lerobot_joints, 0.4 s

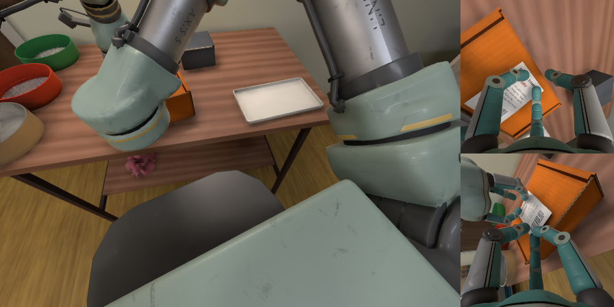R joints 126 4 -112 131 -155 108 98, 479 1 115, 85 -2 -53, -53 2 -85, 7, tips 0 -23 146, 4 -3 145, -7 -2 145. L joints 106 8 -91 73 -127 106 31, 614 0 105, 34 -1 -94, 94 -1 34, 30, tips 0 23 147, 19 -13 146, -19 -13 147. Torso joints 143. Base. Camera 86 -31 386, 50 -24 -83, -44 -90 0
{"right_j1.pos": 126.3, "right_j2.pos": 4.4, "right_j3.pos": -111.9, "right_j4.pos": 131.3, "right_j5.pos": -155.2, "right_j6.pos": 107.9, "right_j7.pos": 98.2, "right_grip.pos": 5, "right_thumb_x.pos": 0.0, "right_thumb_y.pos": -22.7, "right_thumb_z.pos": 146.2, "right_index_x.pos": 4.1, "right_index_y.pos": -3.2, "right_index_z.pos": 145.3, "right_middle_x.pos": -6.6, "right_middle_y.pos": -1.9, "right_middle_z.pos": 144.7, "left_j1.pos": 106.3, "left_j2.pos": 8.4, "left_j3.pos": -90.6, "left_j4.pos": 73.3, "left_j5.pos": -126.7, "left_j6.pos": 106.1, "left_j7.pos": 30.9, "left_grip.pos": 21, "left_thumb_x.pos": 0.0, "left_thumb_y.pos": 22.9, "left_thumb_z.pos": 146.6, "left_index_x.pos": 18.9, "left_index_y.pos": -13.1, "left_index_z.pos": 146.3, "left_middle_x.pos": -19.0, "left_middle_y.pos": -12.5, "left_middle_z.pos": 146.6, "t1.pos": 142.7, "forward.pos": 0.0, "left.pos": 0.0, "turn_left.pos": 0.0}

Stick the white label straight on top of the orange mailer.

{"right_j1.pos": 126.2, "right_j2.pos": 4.6, "right_j3.pos": -112.1, "right_j4.pos": 131.1, "right_j5.pos": -155.3, "right_j6.pos": 107.8, "right_j7.pos": 98.0, "right_grip.pos": 9, "right_thumb_x.pos": 0.0, "right_thumb_y.pos": -22.4, "right_thumb_z.pos": 146.0, "right_index_x.pos": -10.4, "right_index_y.pos": -5.5, "right_index_z.pos": 136.5, "right_middle_x.pos": 6.4, "right_middle_y.pos": -3.7, "right_middle_z.pos": 137.7, "left_j1.pos": 105.6, "left_j2.pos": 8.4, "left_j3.pos": -90.8, "left_j4.pos": 73.3, "left_j5.pos": -127.1, "left_j6.pos": 105.6, "left_j7.pos": 31.2, "left_grip.pos": 25, "left_thumb_x.pos": 0.0, "left_thumb_y.pos": 22.5, "left_thumb_z.pos": 146.6, "left_index_x.pos": 23.4, "left_index_y.pos": -14.1, "left_index_z.pos": 148.4, "left_middle_x.pos": -23.5, "left_middle_y.pos": -14.0, "left_middle_z.pos": 148.6, "t1.pos": 142.5, "forward.pos": 0.1, "left.pos": 0.2, "turn_left.pos": 0.0}
